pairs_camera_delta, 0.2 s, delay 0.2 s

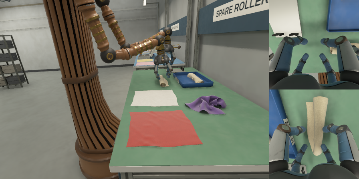R 241 -117 1167, 17 93 34, -64 -16 76, 86, tips 0 -53 178, 53 0 179, 0 52 179, -53 0 179. L 321 -258 1356, 7 94 34, 65 22 -73, 70, tips 0 45 179, 44 0 179, 0 -45 179, -44 0 179. Base. Camera 1186, -7 -94 -34

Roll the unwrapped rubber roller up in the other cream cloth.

R: position x=+12 y=+2 z=-1 rotation rx=+0.0 ry=+0.0 rz=-0.3 thumb thumb_x=+0 thumb_y=+0 thumb_z=+0 index index_x=+0 index_y=+0 index_z=+0 middle middle_x=+0 middle_y=+0 middle_z=+0 ring ring_x=+0 ring_y=+0 ring_z=+0 | L: position x=+0 y=+0 z=+0 grip=+1 thumb thumb_x=+0 thumb_y=+0 thumb_z=+0 index index_x=+0 index_y=+0 index_z=+0 middle middle_x=+0 middle_y=+1 middle_z=+0 ring ring_x=+1 ring_y=+0 ring_z=+0 | base forward=+0 left=+0 turn_left=+0.0
